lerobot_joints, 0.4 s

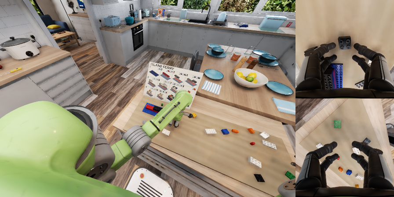R joints 40 26 72 14 121 146 -70, 487 -543 150, 0 0 -100, -87 49 0, 36, tips 18 -26 146, 18 26 147, -18 26 147, -18 -26 147. L joints -22 -11 85 32 51 -135 77, 492 30 39, 0 0 -100, -100 -8 0, 45, tips 18 30 146, 18 -31 146, -18 -30 147, -18 30 147. Torso joints 709. Base. Camera 103 34 674, 59 31 -75, 46 -89 0
{"right_j1.pos": 40.4, "right_j2.pos": 25.9, "right_j3.pos": 72.2, "right_j4.pos": 13.7, "right_j5.pos": 121.2, "right_j6.pos": 146.2, "right_j7.pos": -70.0, "right_grip.pos": 28, "right_thumb_x.pos": 18.5, "right_thumb_y.pos": -26.0, "right_thumb_z.pos": 146.3, "right_index_x.pos": 18.4, "right_index_y.pos": 26.0, "right_index_z.pos": 146.6, "right_middle_x.pos": -18.4, "right_middle_y.pos": 25.5, "right_middle_z.pos": 146.8, "right_ring_x.pos": -18.4, "right_ring_y.pos": -25.7, "right_ring_z.pos": 146.6, "left_j1.pos": -21.9, "left_j2.pos": -11.2, "left_j3.pos": 85.3, "left_j4.pos": 32.4, "left_j5.pos": 50.7, "left_j6.pos": -135.1, "left_j7.pos": 76.8, "left_grip.pos": 35, "left_thumb_x.pos": 18.3, "left_thumb_y.pos": 30.0, "left_thumb_z.pos": 146.5, "left_index_x.pos": 18.4, "left_index_y.pos": -30.5, "left_index_z.pos": 146.5, "left_middle_x.pos": -18.4, "left_middle_y.pos": -29.5, "left_middle_z.pos": 146.8, "left_ring_x.pos": -18.4, "left_ring_y.pos": 29.6, "left_ring_z.pos": 146.7, "t1.pos": 709.4, "forward.pos": 0.0, "left.pos": 0.0, "turn_left.pos": 0.0}

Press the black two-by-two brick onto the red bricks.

{"right_j1.pos": 40.4, "right_j2.pos": 26.1, "right_j3.pos": 72.4, "right_j4.pos": 13.4, "right_j5.pos": 121.1, "right_j6.pos": 146.4, "right_j7.pos": -70.1, "right_grip.pos": 29, "right_thumb_x.pos": 18.5, "right_thumb_y.pos": -25.6, "right_thumb_z.pos": 146.4, "right_index_x.pos": 18.4, "right_index_y.pos": 26.3, "right_index_z.pos": 146.7, "right_middle_x.pos": -18.4, "right_middle_y.pos": 25.9, "right_middle_z.pos": 146.9, "right_ring_x.pos": -18.4, "right_ring_y.pos": -26.0, "right_ring_z.pos": 146.7, "left_j1.pos": -21.9, "left_j2.pos": -10.9, "left_j3.pos": 88.5, "left_j4.pos": 30.6, "left_j5.pos": 52.9, "left_j6.pos": -138.2, "left_j7.pos": 79.0, "left_grip.pos": 35, "left_thumb_x.pos": 18.2, "left_thumb_y.pos": 30.6, "left_thumb_z.pos": 146.3, "left_index_x.pos": 18.4, "left_index_y.pos": -31.1, "left_index_z.pos": 146.7, "left_middle_x.pos": -18.4, "left_middle_y.pos": -29.9, "left_middle_z.pos": 146.9, "left_ring_x.pos": -18.4, "left_ring_y.pos": 30.0, "left_ring_z.pos": 146.8, "t1.pos": 707.8, "forward.pos": 0.0, "left.pos": 0.1, "turn_left.pos": 0.0}
